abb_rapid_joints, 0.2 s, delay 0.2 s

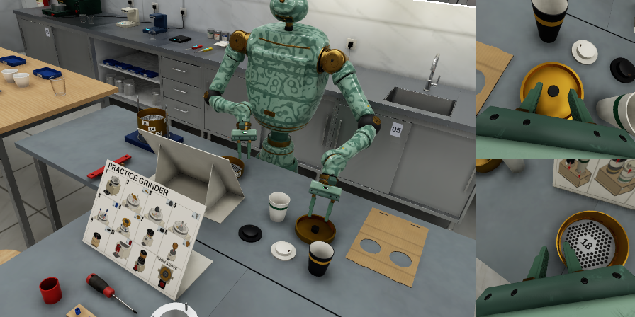R joints 25 21 -63 114 37 -86 -126, 373 8 76, 43 36 -83, 64 -77 0, 30. L joints 27 49 -31 81 50 -57 -134, 559 448 73, 60 10 -80, 17 -99 0, 50. Torso joints 387. Base. Camera 1616 730 939, -73 -44 -52, -55 84 5
T_ROB_R: MoveAbsJ [24.6,20.9,-63.0,113.9,36.7,-86.3,-125.8], vmax, fine, tool0;
T_ROB_R: g_MoveTo 29.7;
T_ROB_L: MoveAbsJ [26.6,48.7,-30.9,81.1,50.0,-56.7,-134.4], vmax, fine, tool0;
T_ROB_L: g_MoveTo 50.1;
Set_torso [387.3];
Set_base [0.0,0.0,0.0];

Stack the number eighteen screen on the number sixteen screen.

T_ROB_R: MoveAbsJ [24.0,19.8,-64.7,105.6,31.5,-76.7,-129.3], vmax, fine, tool0;
T_ROB_L: MoveAbsJ [28.7,43.9,-33.1,70.6,47.3,-49.1,-140.4], vmax, fine, tool0;
Set_base [0.0,0.1,0.0];
